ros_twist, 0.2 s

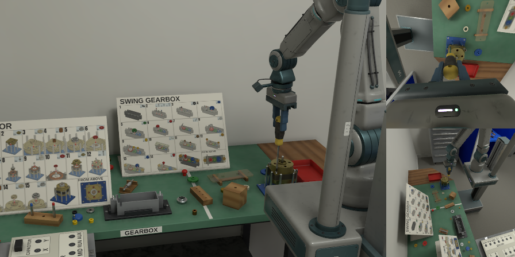R 412 82 270, 1 -5 -100, 98 19 0, 31. Base. Camera -1018 715 846, 91 -21 -36, -22 -97 2

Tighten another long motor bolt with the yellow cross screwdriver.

twist: {linear: {x: 0.003, y: 0.000, z: 0.000}, angular: {x: 0.00, y: -0.01, z: -2.18}}
gripper: {position: 0.022}
cmd_vel: {linear: {x: 0.000, y: 0.000}, angular: {z: 0.00}}
